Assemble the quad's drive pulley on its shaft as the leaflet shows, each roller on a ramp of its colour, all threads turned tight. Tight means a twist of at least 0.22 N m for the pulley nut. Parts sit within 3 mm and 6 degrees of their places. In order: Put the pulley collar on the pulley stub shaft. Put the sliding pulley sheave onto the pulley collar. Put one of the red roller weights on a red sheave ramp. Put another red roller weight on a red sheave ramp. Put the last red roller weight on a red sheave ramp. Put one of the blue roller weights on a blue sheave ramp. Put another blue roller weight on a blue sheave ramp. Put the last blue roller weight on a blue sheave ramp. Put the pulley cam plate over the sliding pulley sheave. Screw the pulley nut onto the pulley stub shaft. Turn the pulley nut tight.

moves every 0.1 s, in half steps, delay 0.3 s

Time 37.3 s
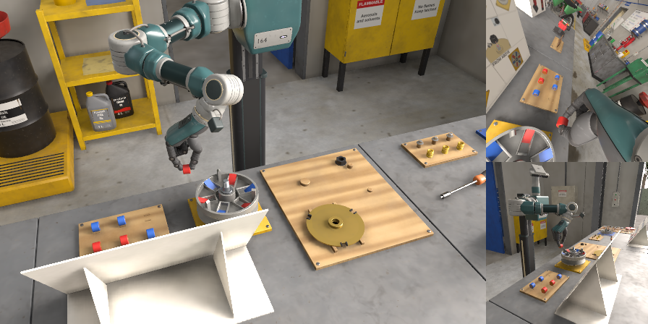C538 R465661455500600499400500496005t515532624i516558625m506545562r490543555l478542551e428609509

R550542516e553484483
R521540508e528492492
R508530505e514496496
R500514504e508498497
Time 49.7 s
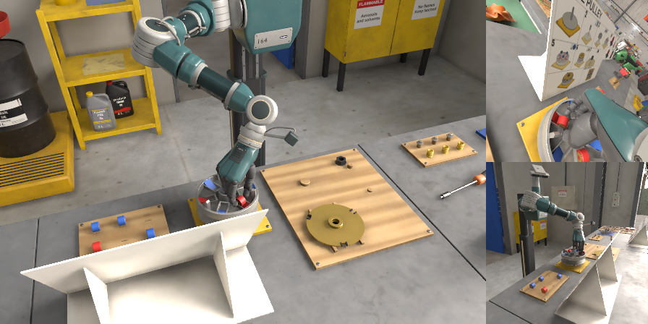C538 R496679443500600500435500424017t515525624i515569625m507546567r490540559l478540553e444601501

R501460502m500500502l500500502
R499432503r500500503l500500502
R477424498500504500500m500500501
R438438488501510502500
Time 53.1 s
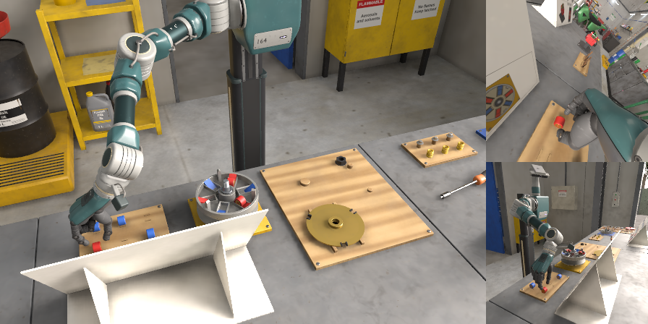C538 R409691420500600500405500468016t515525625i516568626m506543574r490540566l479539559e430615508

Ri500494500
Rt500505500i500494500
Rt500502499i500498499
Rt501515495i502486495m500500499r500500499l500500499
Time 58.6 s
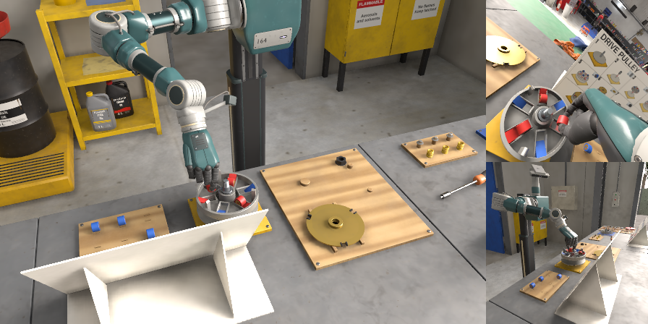C538 R478670447500600500533501406003t515534624i516560625m506545563r490543556l478542550e410604525

R497508502
R496518500
R494532502
R497538502
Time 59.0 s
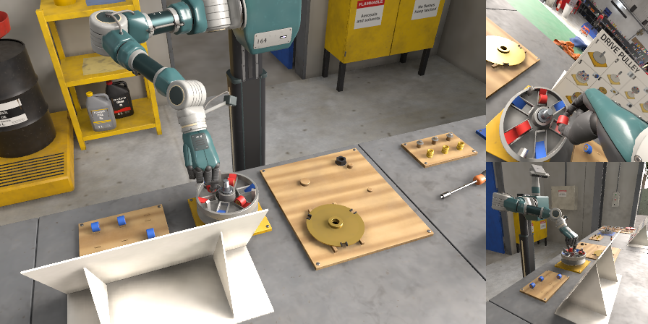C538 R478670447500600500533500406003t515534624i516560625m506545563r490543556l478542550e410604525

R499534503
R499522503
R501510502497500499500
hold
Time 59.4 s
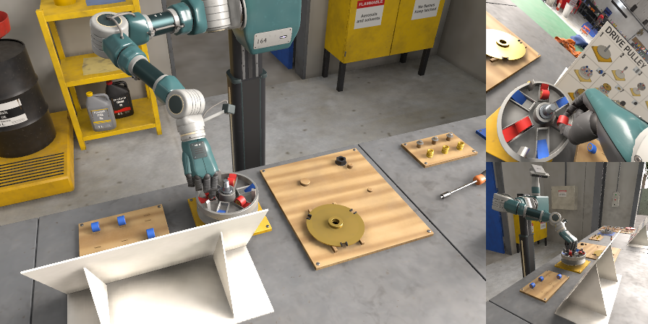C538 R476677446500600501533501406003t515534624i516560625m506545563r490543556l478542550e411605525

hold
hold
R502500503t502518494i503481493
Rt500501500i500499500
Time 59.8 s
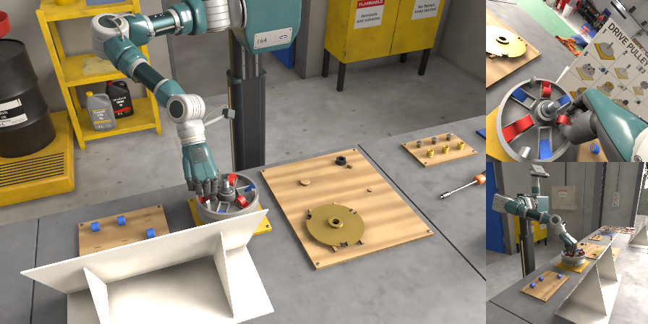C538 R476679446500600500533500406003t516534624i516560625m506545563r490543556l478542550e411606524

Rt500499500i500501500
Rt500499500i500502500
Rt500499499
Rt501498500i500502500
Rt501492500i500508500m500499504r500499504l500499503
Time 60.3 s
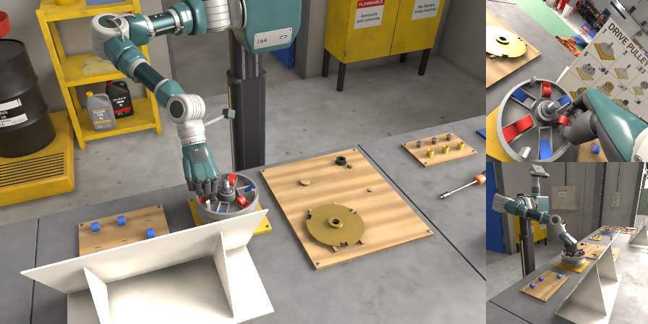C538 R477679446500600500533500406007t515531625i515563626m506545563r490543556l478542550e411606524

Rt500493500i500507500r500499503
Rt499495500i499504500m500499508r500498507l501498506
Rt499499500m500500506r500499504l500499503
R499492503t500499500m500500506
R499480503m500500502r500500502l500500502
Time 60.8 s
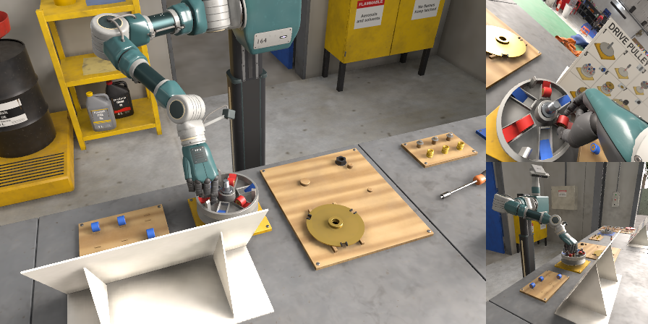C538 R477679446500600500533500406017t516525624i515569626m506544567r490542559l478541553e411606524

R501456502m500500502
R501428502r500500502
R492420498500510500500m500500502r500500502l500500502
R477440493501528502500
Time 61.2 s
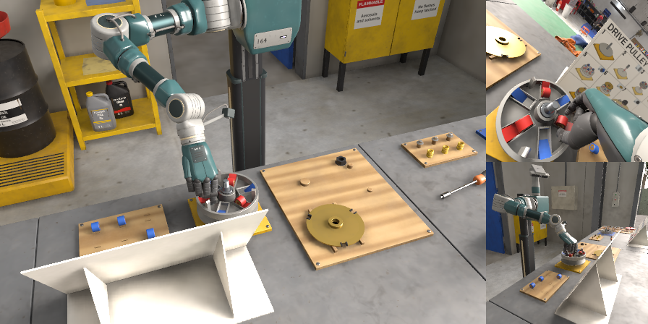C538 R476678446500600500533500406018t515524624i515570626m506543573r490541563l478540556e410606525

R463468486501546502500e503488498
R455490481500560500500e507488493
R449502480500566500500
R448510481500568500500
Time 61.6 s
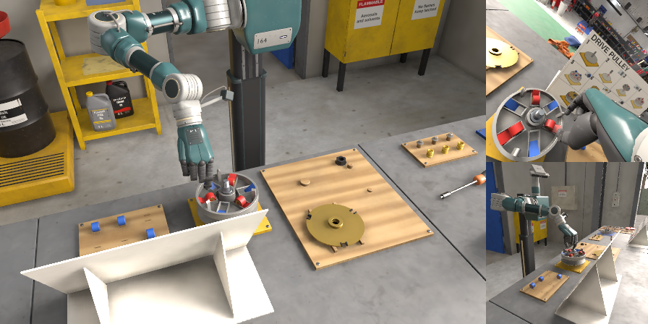C538 R474664445500600500526500403018t515524624i515570626m506543574r490541565l478540559e409604527

R447510479499570503500
R445510480499570503500
R449508480499570503500
R453510482498568501500
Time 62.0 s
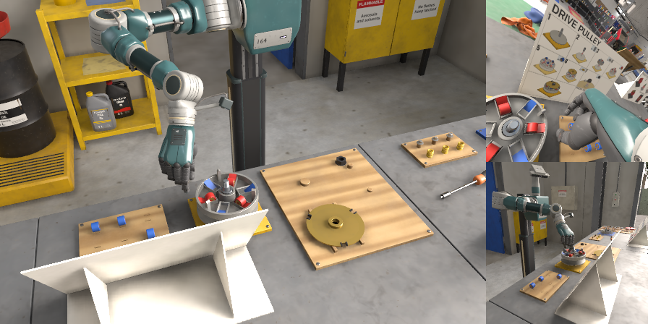C538 R463664440501600500476500403018t515523624i515570626m506543574r490541565l478540559e412602524

R460512485498568501500e540490463
R464514488500570500500
R465516486501562502500
R463526486501550502500
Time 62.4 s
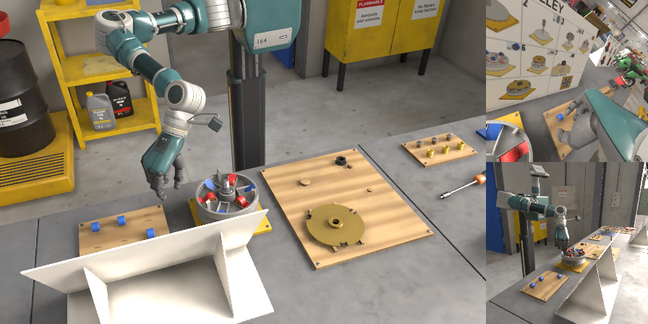C538 R452667436500600500434500425018t515523624i515570626m506543574r490541565l478540559e418601518

R461538487498532501500
R467552490498516501500
R479552497
R493540500
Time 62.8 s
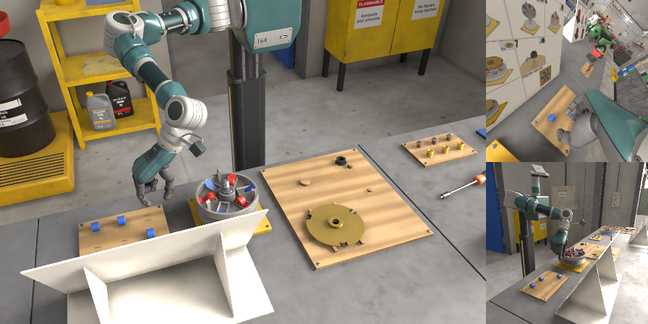C538 R445672432500600500410500457018t515523624i515570626m506543574r490541565l478540559e425602512

R499520503
R502508503
hold
hold
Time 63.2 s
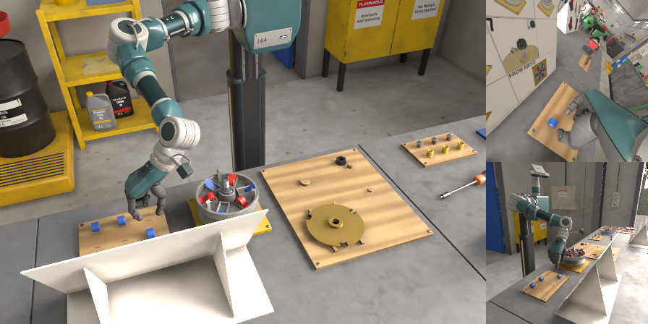C538 R441680431500600500408500461018t515523624i515570626m506543574r490541565l478540559e426605511

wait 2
R501500502500502500500
R500506500500506500500
R499516498500514500500
R498526497500516500500
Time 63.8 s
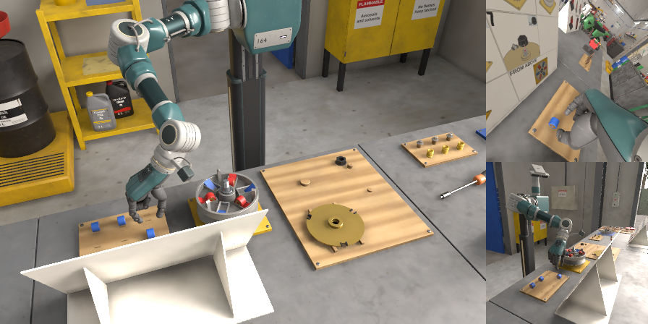C538 R441682431500600500408500461018t515523624i515570626m506543574r490541565l478540559e426605511

R497536499500512500500
R499540503t499503500i500496500
R500534504t500505500i501494500
R500522504i501493500
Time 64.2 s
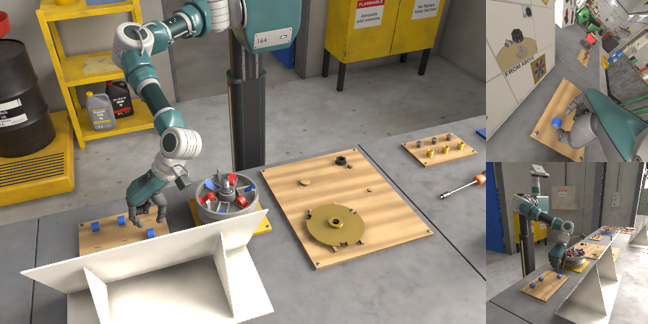C538 R440687430500600500405500469018t515523624i515570626m506543574r490541565l478540559e430608508

R501508502t500504500i501494500
Rt500504500i500494500
Rt499504500i500494500
Rt500504500
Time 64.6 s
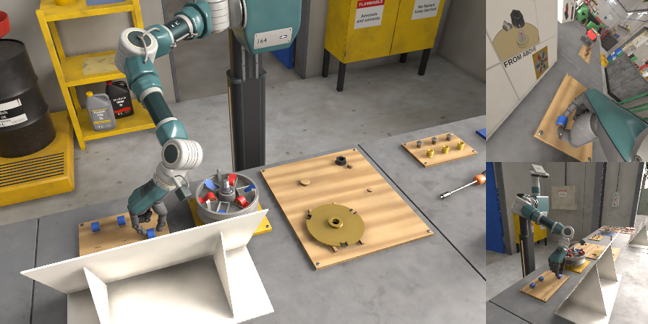C538 R440692430500600500405500470009t515528624i516563626m506543574r490541565l478540559e431610507

Rt501512496i502486495m500500498l501500499
R500500504t503525490i505474488m500500497r500500497l501500498
Rt504535483i507466480m500500497l501500497
Ri507467482m500500497
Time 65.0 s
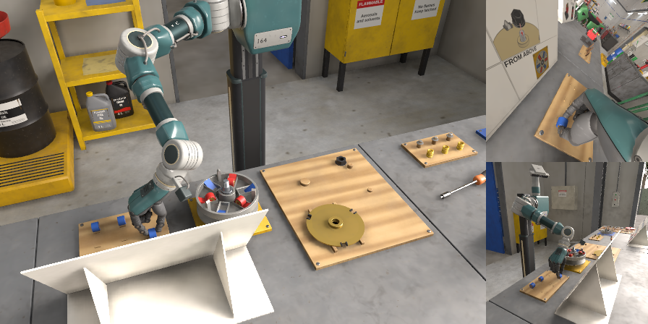C538 R440692430500600500405500470006t515530625i515560626m506543574r490541565l478540559e431610507

Rt505536483i507467481m500500497r500500497l500500498
Rt505535484i507466481m500500497l500500498
Rm500500497r500500497l500501498
R501490502
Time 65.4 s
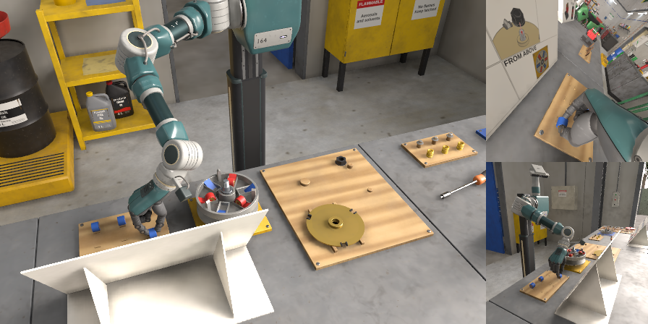C538 R440693430500600500405500470004t515532624i516558625m507543571r490541563l479540556e431610507

R501478502m500500497r500501497l500501498
R502452503
R503424505m500500497r499501498l500501498
R512398511
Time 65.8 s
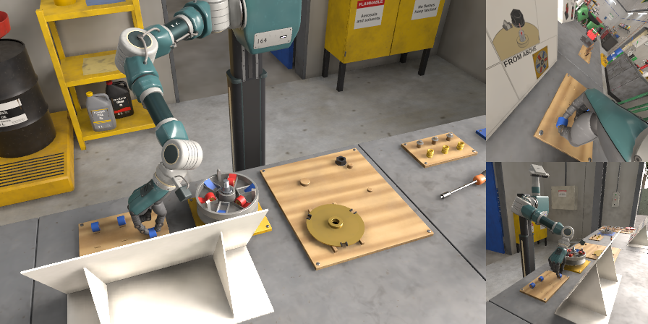C538 R440691430500600500405500470004t515532624i516558625m507544567r490541559l479541554e431610508

R528384522m500501498r499501498l500501498e487452513
R555394538500488500500
R580418556500466500500
R599452570503450501500
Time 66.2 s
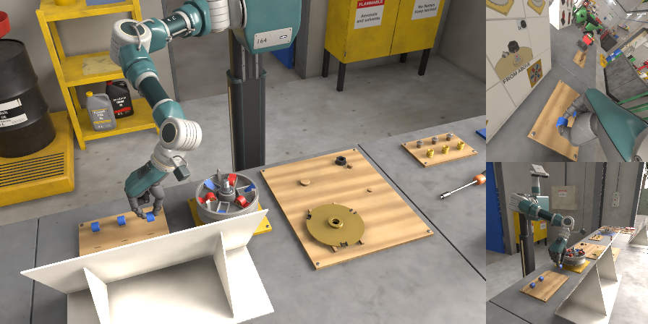C538 R442673432500600499405500470004t515532624i516558625m507544564r490542557l478542552e427602511

R607478579503448501500
R609496578502450499500
R607502575500452500500
R586514561500460500500e507496496
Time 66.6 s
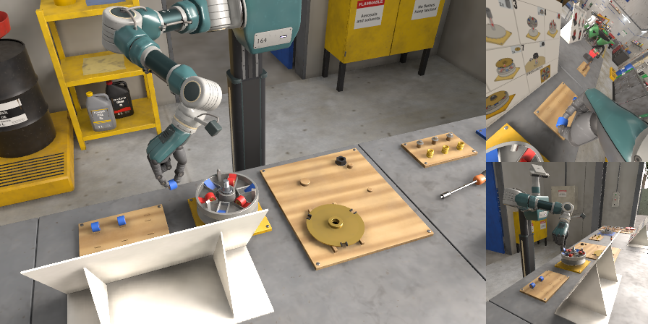C538 R458661442500600500415500448005t515532624i516558625m507545564r490542556l478542551e423598514

R558536543502478499500
R531546523502492499500
R512540511502498499500
R503522505
